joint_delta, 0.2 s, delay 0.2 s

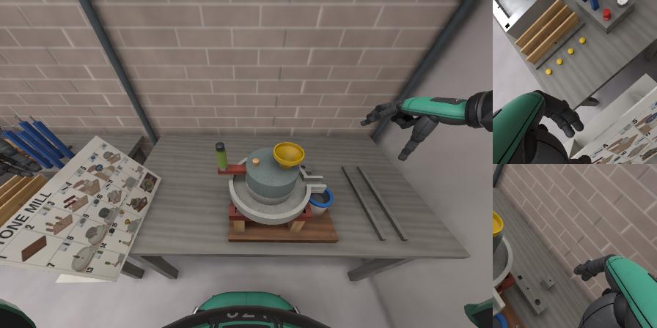R joints 42 111 -38 123 113 -31 -11, 444 -345 390, 23 11 -97, 88 40 26, 96, tips 15 -12 123, 24 106 124, 6 106 125, -10 40 66, -21 39 59. L joints 22 74 3 81 63 -104 73, 412 580 311, -1 -48 -88, -10 -87 48, 30, tips 15 -24 125, 23 -69 126, 6 -69 125, -10 -40 66, -21 -39 60. Torso joints 302. Base. Head 0 42. Camera 113 0 638, 69 0 -72, 0 -100 0

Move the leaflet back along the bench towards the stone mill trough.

R501501499500501500499500t500500500i500500500m500500500r500500500l500500500 L535481461466482485538499t500500499i500500500m500500500r500500500l500500500 B500500500 E501500
